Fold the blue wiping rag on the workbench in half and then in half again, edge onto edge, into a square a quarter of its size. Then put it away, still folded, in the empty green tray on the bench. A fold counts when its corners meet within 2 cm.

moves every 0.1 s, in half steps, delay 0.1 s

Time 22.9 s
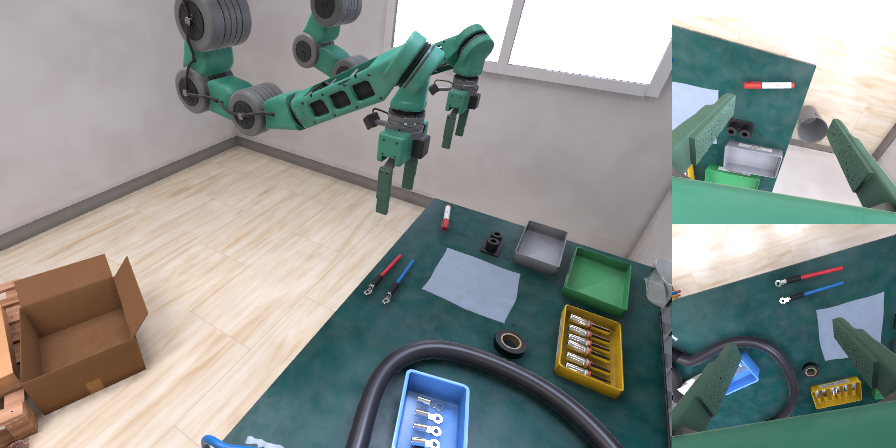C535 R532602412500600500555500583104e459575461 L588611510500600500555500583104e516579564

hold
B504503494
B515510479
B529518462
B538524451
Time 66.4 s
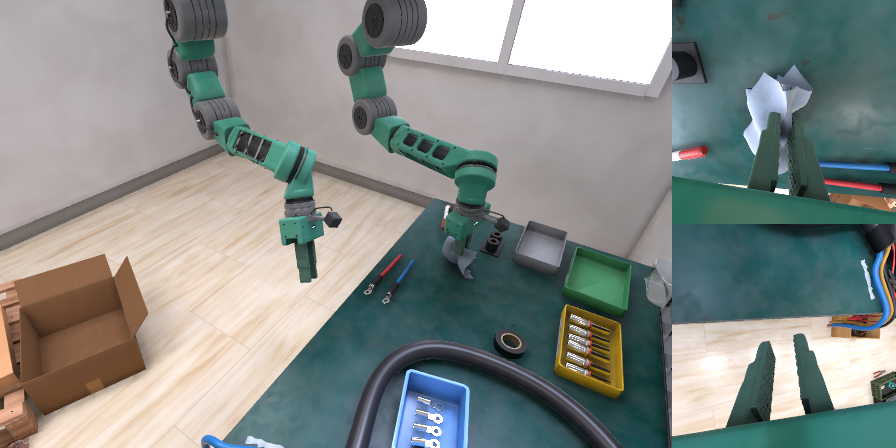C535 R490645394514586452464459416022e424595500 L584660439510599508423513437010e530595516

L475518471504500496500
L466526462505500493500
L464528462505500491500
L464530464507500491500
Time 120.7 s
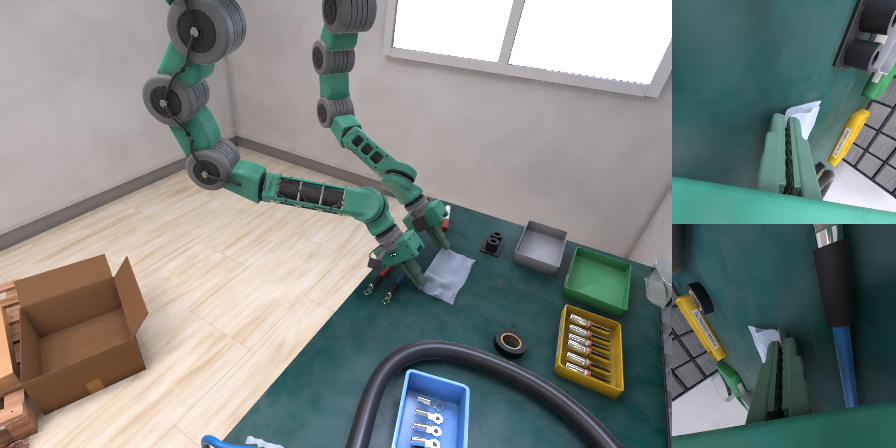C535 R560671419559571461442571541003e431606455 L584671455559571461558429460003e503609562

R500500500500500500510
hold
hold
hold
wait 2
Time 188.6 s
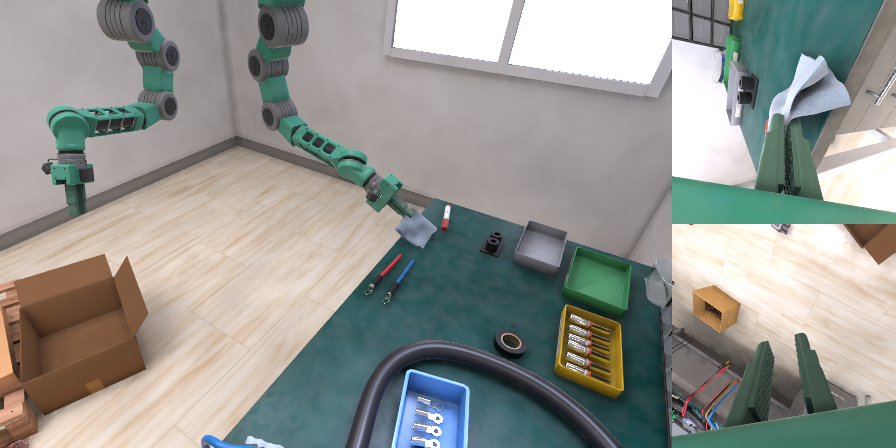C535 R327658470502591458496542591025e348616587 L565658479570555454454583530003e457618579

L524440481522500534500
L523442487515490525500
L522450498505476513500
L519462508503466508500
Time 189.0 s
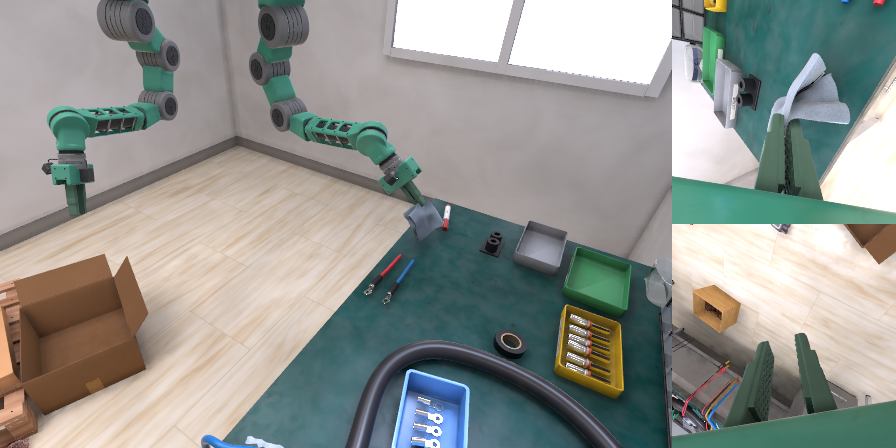C535 R327658469502591458496542591025e348616587 L569648477563568464440573533003e465615569

L519468512501462506500
L524470514500460504500
L524472517498460504500
L524478521498460504500
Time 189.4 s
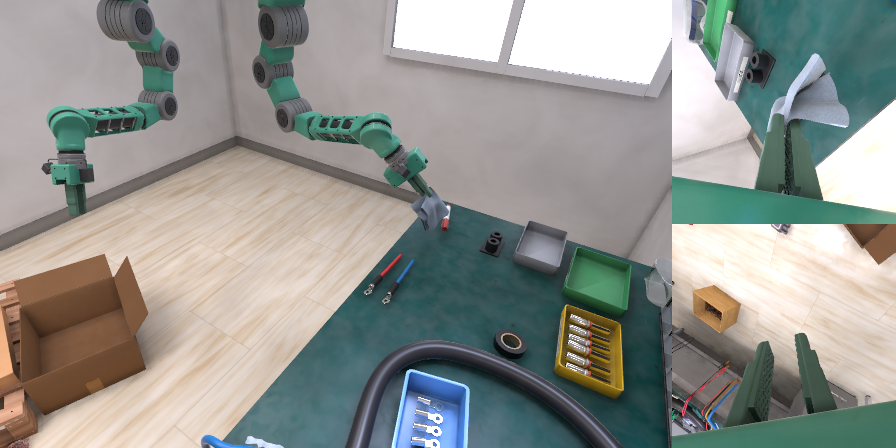C535 R327658470502591458496542591025e348616587 L574642479568570481431571516003e470613563

L525480525500460504500
L525484527500460504500
L525484527500460504500
L526490531498460504500
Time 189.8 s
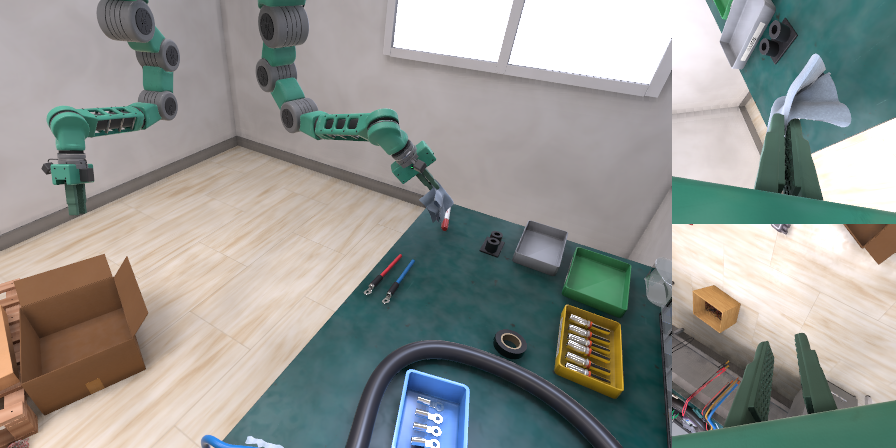C535 R327658470502591458496542591025e348616587 L579638485569573502428569494003e476611557

L526492531498460504500
L524496534498460504500
L524496534501460506500
L522498534501460506500
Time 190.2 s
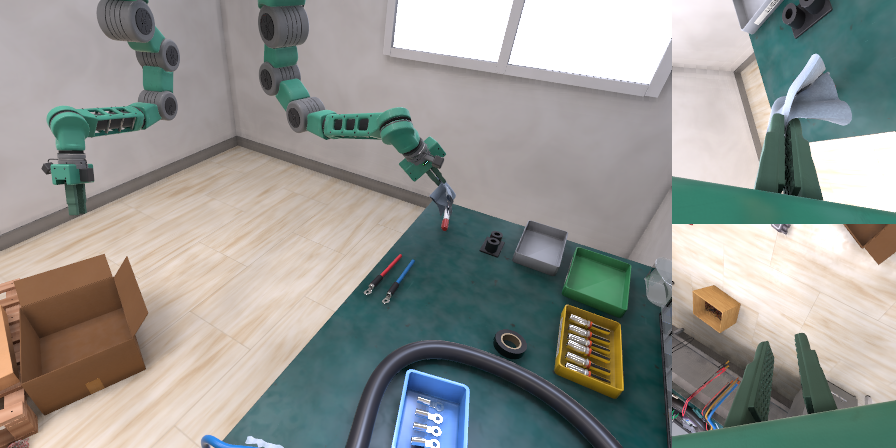C535 R327658470502591458496542591025e348616587 L583637491565575517429567476003e482608551

L522498534500460504500
L520500534500460504500
L520502532498462504500
L520502532498460504500
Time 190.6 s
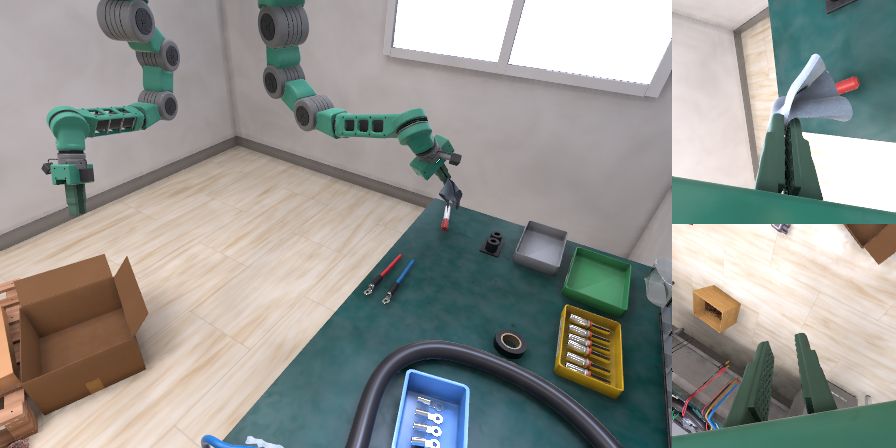C535 R327658470502591458496542591025e348616587 L588637498555576533436564458003e489604545

L520502532498460504500
L518502532500460504500
L515504531498462504500
L513504527498468504500
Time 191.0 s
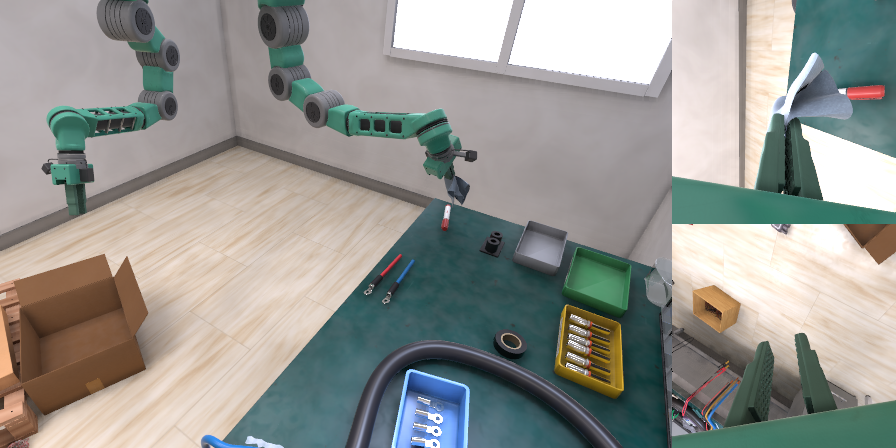C535 R327658470502591458496542591025e348616587 L591638504542578546448563441003e496599540

L510502519498476504500
L505502511500486502500
hold
hold
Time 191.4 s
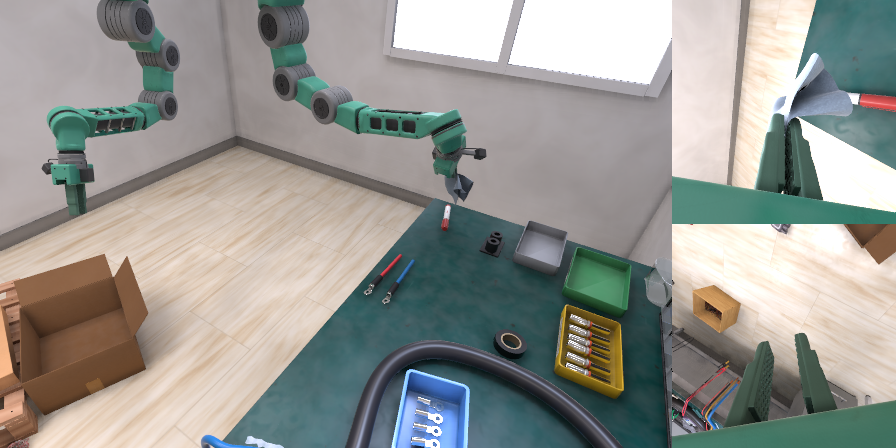C535 R327658470502591458496542591025e348616587 L593638507535579550455562436003e500596538

hold
hold
hold
hold
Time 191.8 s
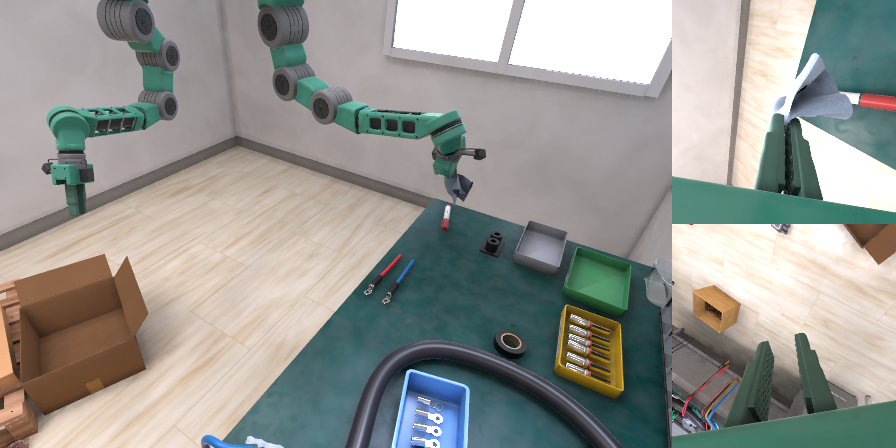C535 R327658470502591458496542591025e348616587 L593638507535579550455562436003e500596538

hold
B501501500
B505505500
B511512500
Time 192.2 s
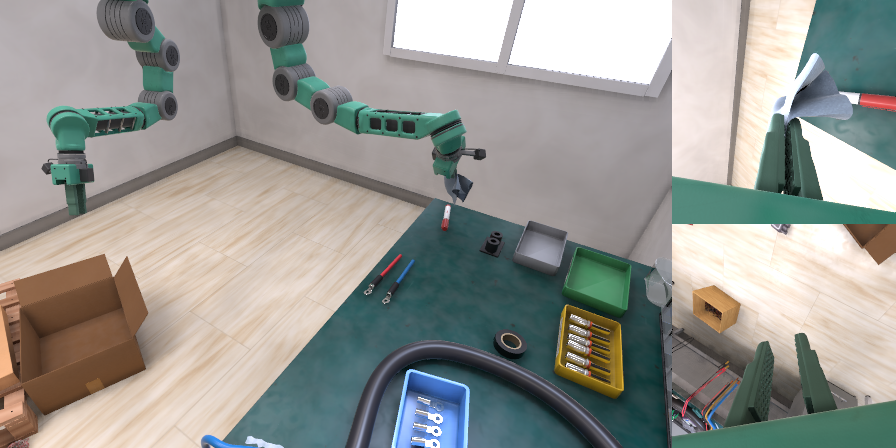C535 R327658469502591458496542591025e348616586 L593639507535579550454562436003e501596538

B518520500
B524527500
B531534500
B536540500
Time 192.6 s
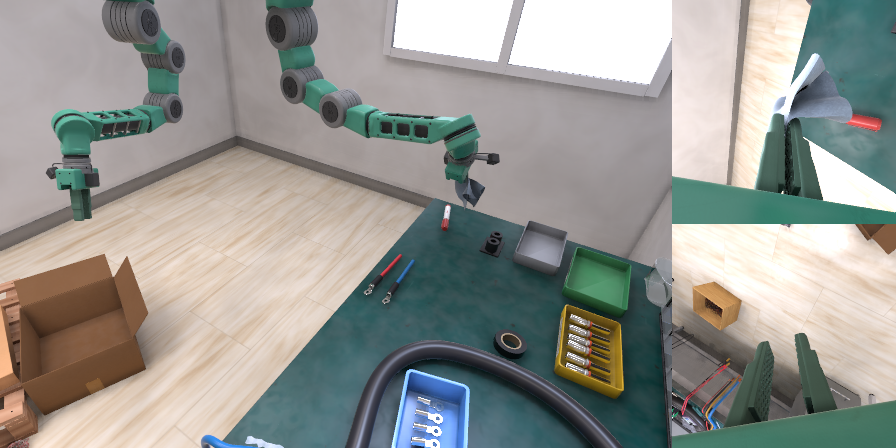C535 R337658460502591458496542591025e358616577 L603638497536579550454562436003e511596528

B541545499
B545549499
B548553499
L502498498 B548554500
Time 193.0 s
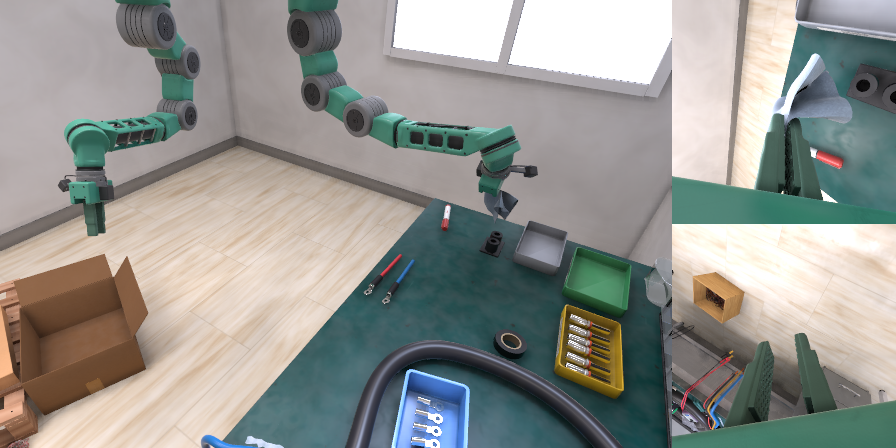C535 R356658442502591458497542591025e378616559 L622638478536579550454562436003e530596510

B549555500
B548553500
B547552500
B544549500
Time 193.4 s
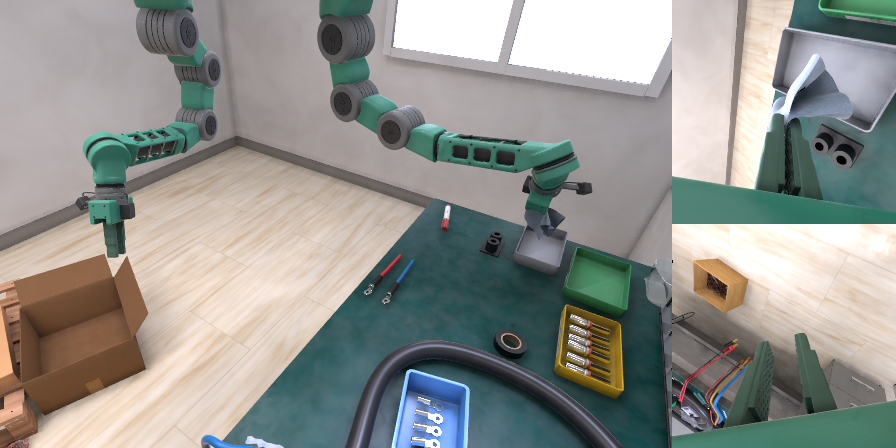C535 R378658421502591458497542591025e399616539 L644638458536579550454562436003e551596490

B540544499
B536539499
B531534500
B525528500
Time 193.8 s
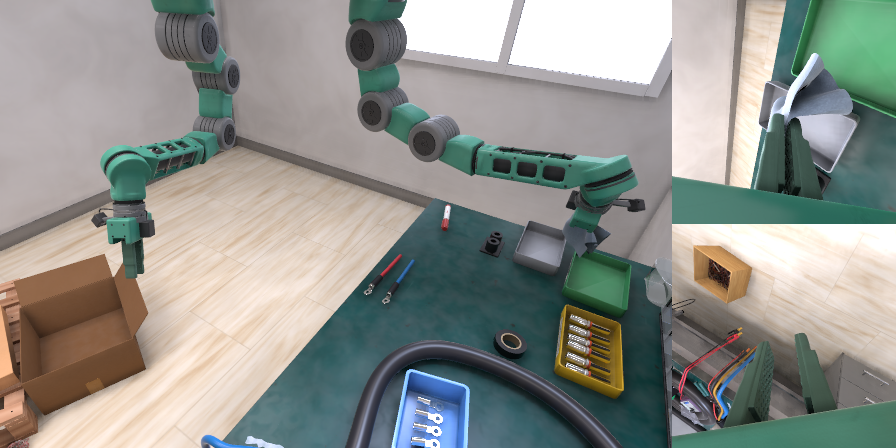C535 R394658406501591458497542591025e415616524 L660638442536579550454562436003e568596474

B518520500
B511512500
hold
hold
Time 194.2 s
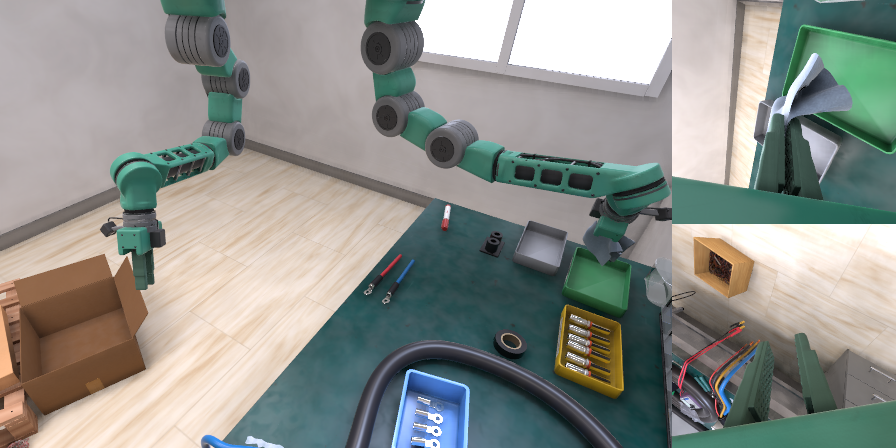C535 R400658400501591458497542591025e421616518 L666638437536579550454562436003e573596469

hold
hold
hold
hold
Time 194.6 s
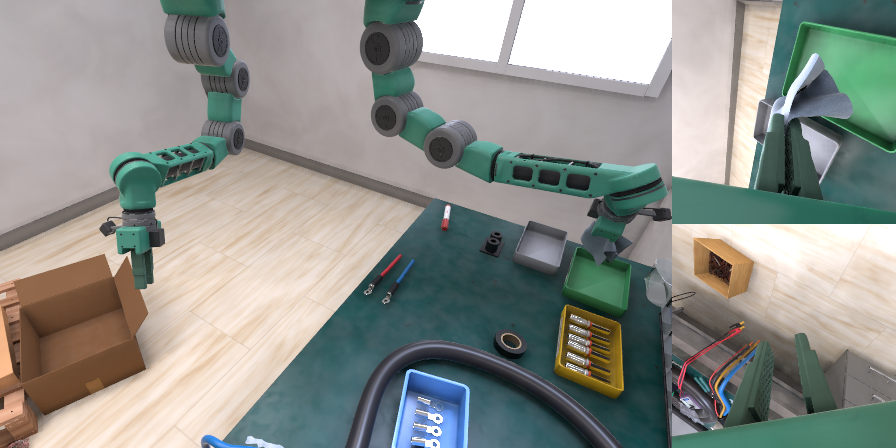C535 R399658401502591458497542591025e421616518 L665638437536579550454562436003e573596469

hold
hold
hold
L506502503492500505500
L511504507487500509500
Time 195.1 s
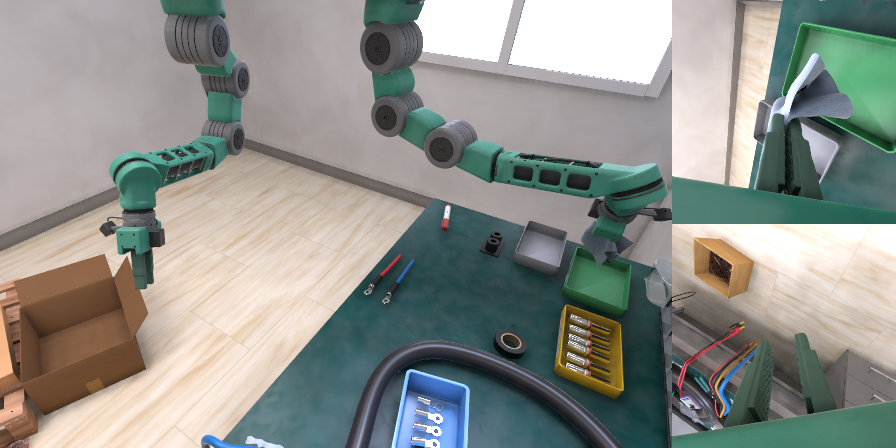C535 R399658401501591458497542591025e421616518 L665638437536579550454561436003e573596469

L519506512479500514500
L523508512474500517500
L526510513472500519500
L524510514472500519500
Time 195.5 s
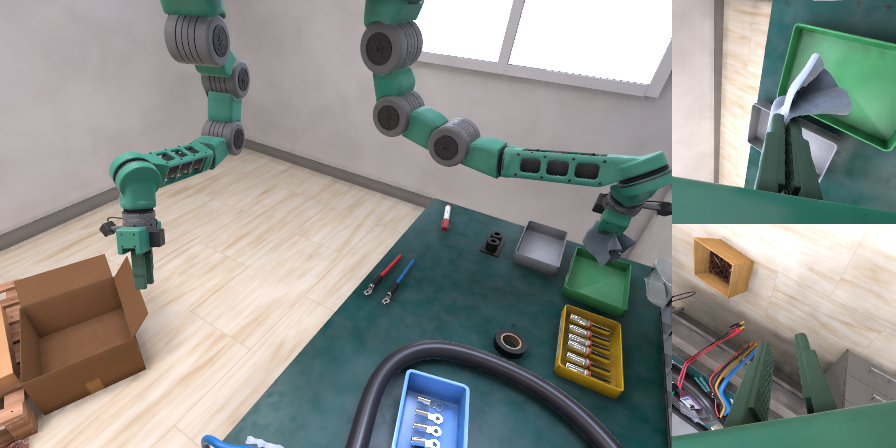C535 R399658401502591458497542591025e421616518 L669640439527589538449546428003e578595472

L522510514472500519500
L521508512470498519500
L523506512472498519500
L523506512472500519500
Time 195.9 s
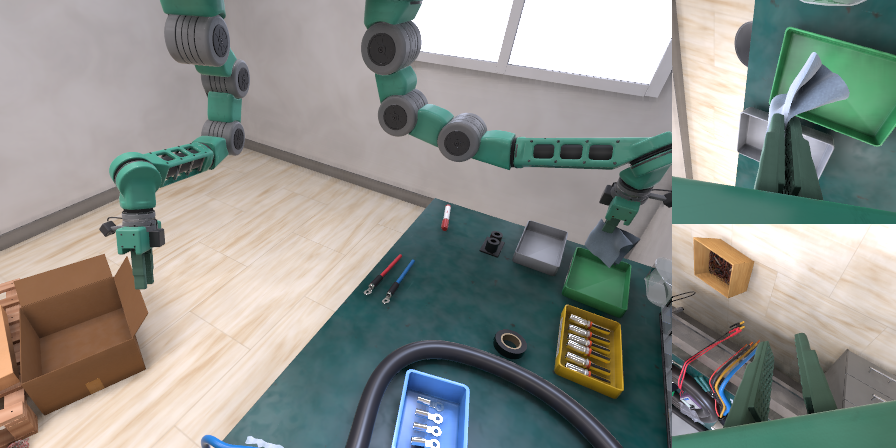C535 R399658401502591458497542591025e421616518 L674642442514597520444525421003e584593476

L519504510477500515500
L513504507481500512500
hold
L502500500
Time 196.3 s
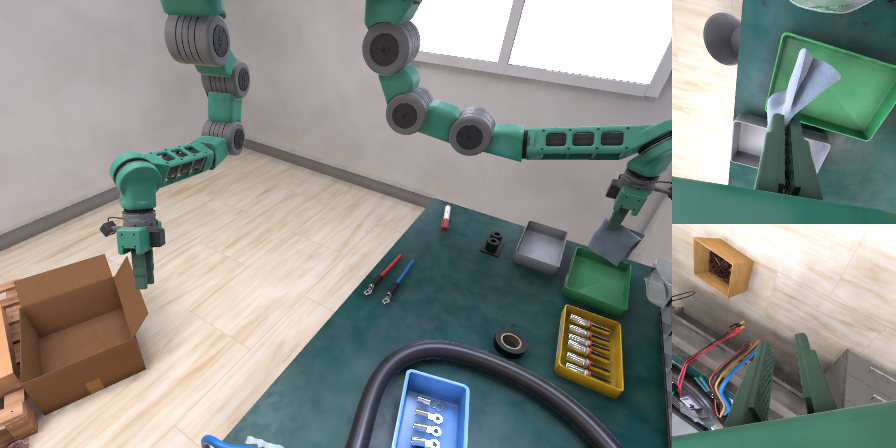C535 R399658401502591458497542591025e421616518 L677642444504600506443507418003e589590479

L500500500
hold
hold
hold
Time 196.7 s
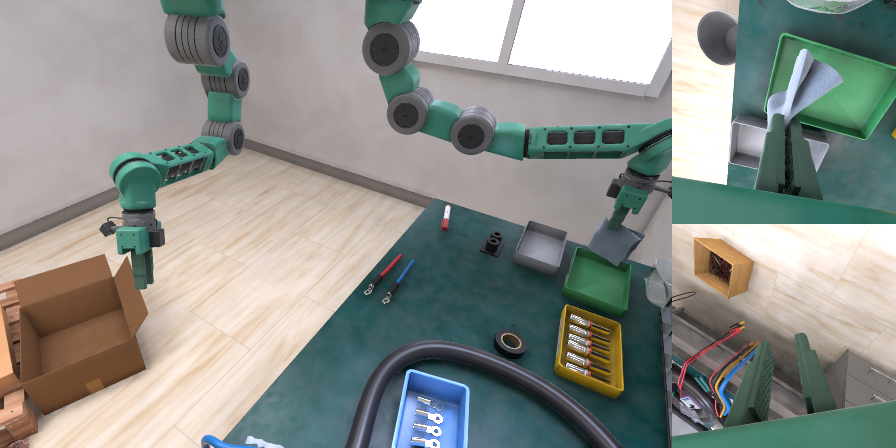C535 R399658401501591458497542591025e421616518 L677642444504600506443507418003e589591479

hold
hold
hold
L500520496506500495500
L499538492513500491500
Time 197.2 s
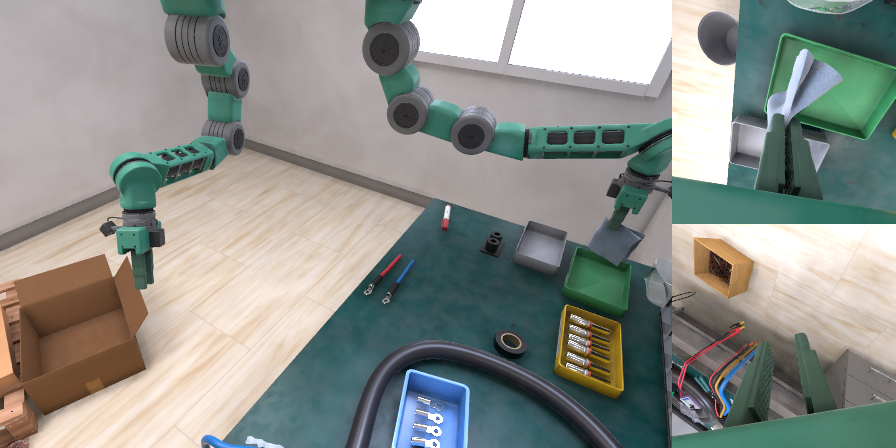C535 R400658401502591458497542591025e421616518 L678643444505600507443508418003e589591479

L497552488521500488500
L497546488522500483500
L492540483526500481500
L483538476528500479500
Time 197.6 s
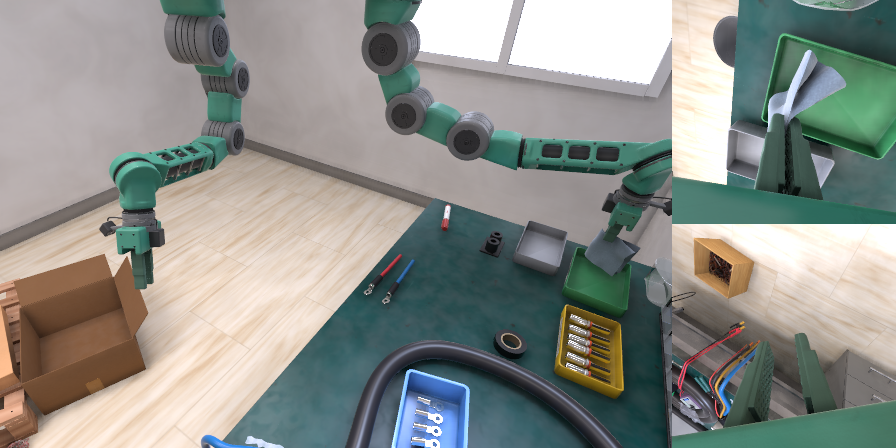C535 R400658401501591458497542591025e421616518 L677652442514597519444523420003e585595475

L476538468530500479500
L474542465530500481500
L474540463528500481500
L474538461524500481500
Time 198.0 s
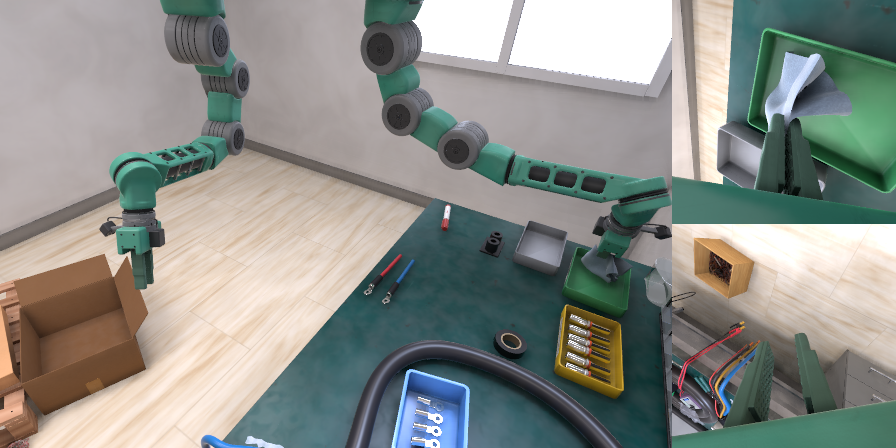C535 R399658401501591458497542591025e421616518 L672660436526589538449546427003e580597468

L472538461522502483500
L472538463519502488500
L474534467511500493500
L479526470
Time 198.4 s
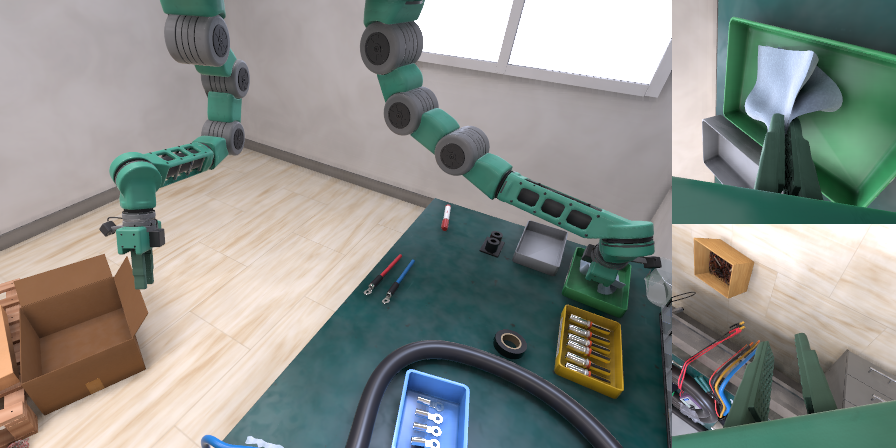C535 R399658401501591458497542591025e421616518 L667667428535579550454561436003e579597460

L483520478
L486514483
L491508491
hold
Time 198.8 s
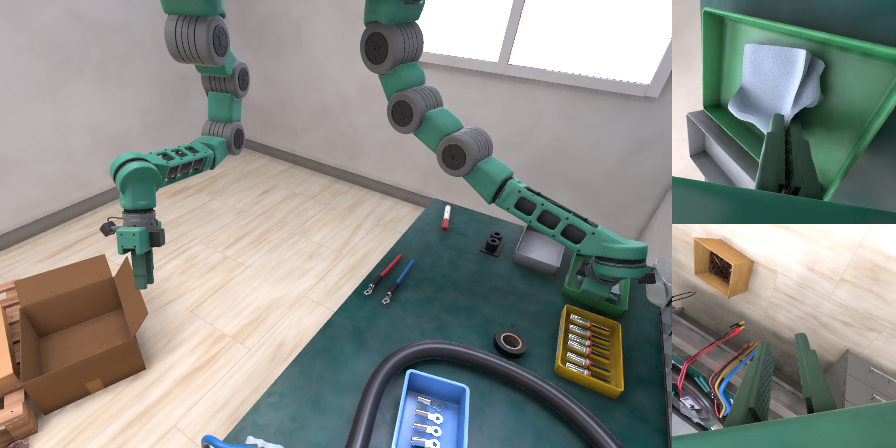C535 R400658401501591458497542591025e421616518 L664671424536579551455562436003e578596458

hold
L500502500
hold
hold
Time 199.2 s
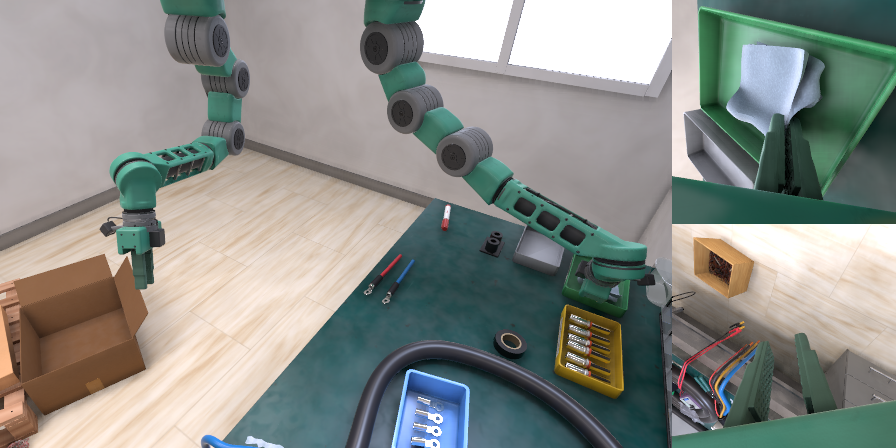C535 R400658401502591458497542591025e421616518 L664671423535579550455562436003e578596458

L505496506496500502500
L509490513492500505500
L514480521483500512500
L519472524476500517500
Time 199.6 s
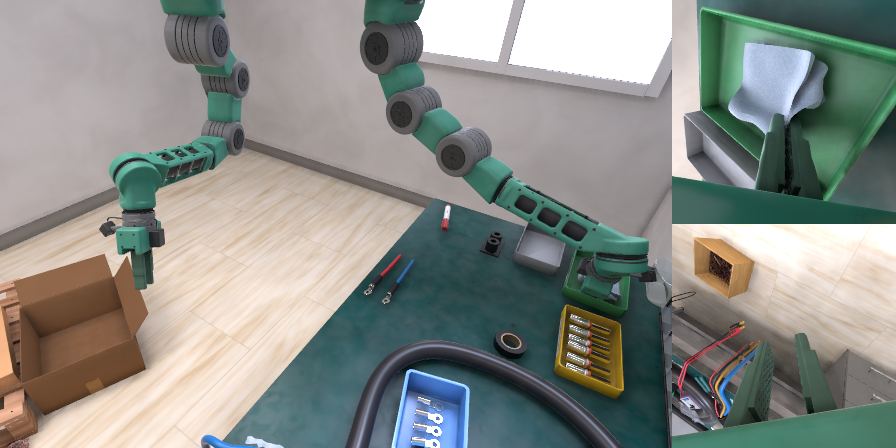C535 R399658401501591458497542591025e421616518 L665669425532583546452556433003e578597461

L523464528470500521500
L526462531468500522500
L526456535466500524500
L526456537466500524500
